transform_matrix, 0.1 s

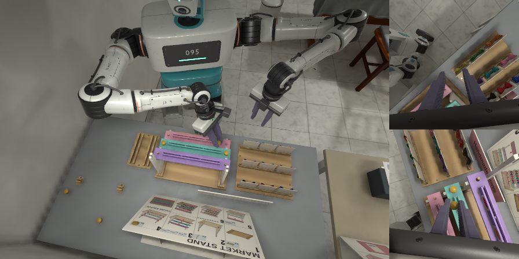R 393 70 973, 27 26 -93, 71 -71 1, 19. L 329 250 1008, 0 0 -100, 77 63 0, 40. Base. Camera 723 -49 1730, -47 4 -88, 12 99 -2
right matrix: 0.653 0.708 0.268 0.393 0.659 -0.706 0.259 0.070 0.373 0.007 -0.928 0.973; gripper: 0.019
left matrix: -0.634 0.773 0.001 0.329 0.773 0.634 0.004 0.250 0.003 0.003 -1.000 1.008; gripper: 0.040
base: 0.000 0.000 0.000

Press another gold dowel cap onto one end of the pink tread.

right matrix: 0.611 0.750 0.255 0.379 0.694 -0.662 0.283 0.094 0.380 0.004 -0.925 0.957; gripper: 0.000
left matrix: -0.634 0.773 0.001 0.329 0.773 0.634 0.003 0.250 0.002 0.003 -1.000 1.008
